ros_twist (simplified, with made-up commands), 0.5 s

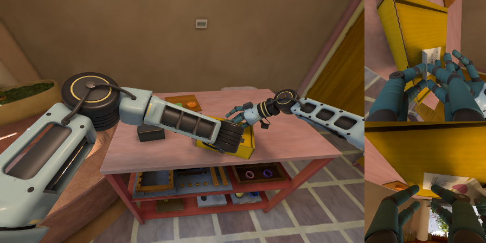R 635 -116 104, 26 68 -69, -96 22 -14, 21, tips 19 -18 131, 19 19 131, -19 18 131, -19 -18 131. L 546 -105 102, 70 -21 -68, 65 -20 73, 0, tips 18 7 130, 19 -5 130, -19 -3 130, -19 9 130. Base. Head 10 41. Camera 135 13 512, 74 13 -66, 17 -99 0

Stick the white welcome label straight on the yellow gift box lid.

right_twist: {linear: {x: 0.001, y: 0.000, z: 0.009}, angular: {x: 0.00, y: 0.00, z: 0.00}}
right_gripper: {position: 0.025}
right_thumb: {thumb_x: 0.000, thumb_y: 0.000, thumb_z: 0.000}
right_index: {index_x: 0.000, index_y: 0.000, index_z: 0.000}
right_middle: {middle_x: 0.000, middle_y: 0.000, middle_z: 0.000}
right_ring: {ring_x: 0.000, ring_y: 0.000, ring_z: 0.000}
left_twist: {linear: {x: 0.001, y: -0.001, z: 0.001}, angular: {x: 0.00, y: 0.00, z: 0.00}}
left_gripper: {position: 0.000}
left_thumb: {thumb_x: 0.000, thumb_y: -0.001, thumb_z: -0.002}
left_index: {index_x: 0.000, index_y: 0.002, index_z: -0.002}
left_middle: {middle_x: 0.000, middle_y: 0.004, middle_z: -0.002}
left_ring: {ring_x: 0.000, ring_y: 0.000, ring_z: -0.002}
cmd_vel: {linear: {x: 0.000, y: 0.000}, angular: {z: 0.000}}
head: {pan: 0.00, tilt: 0.00}
